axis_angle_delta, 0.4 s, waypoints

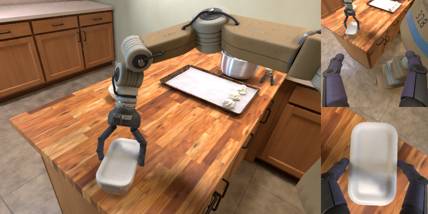R 435 -406 65, 11 49 -87, 96 -27 -3, 101, tips 0 -62 146, 0 55 146. L 302 72 344, -14 -82 -55, -99 15 3, 126, tips 0 75 146, 0 -74 147. Camera 406 3 526, -15 -81 -56, -99 13 7

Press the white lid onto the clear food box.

right position: -0.3 -1.3 5.8; rotation: 0.99 -0.04 -0.11 0.8; gripper: 12.6; thumb: 0.0 -0.9 0.0; index: 0.0 1.6 0.0
left position: -0.1 0.0 0.0; rotation: -0.50 -0.87 -0.04 0.1
